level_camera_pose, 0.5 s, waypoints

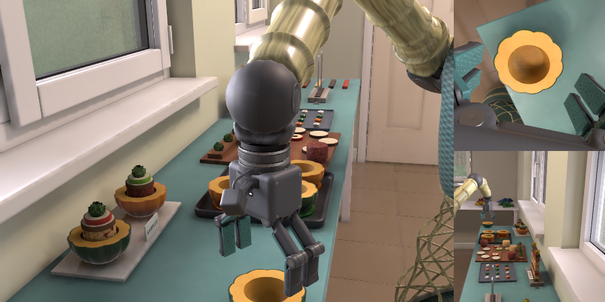R 40 351 553, 1 100 1, -63 0 77, 112. Camera 431, -1 32 95, 100 4 0
R510588388501600501437500577112

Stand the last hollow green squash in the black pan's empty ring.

R510600388501600500436500577112
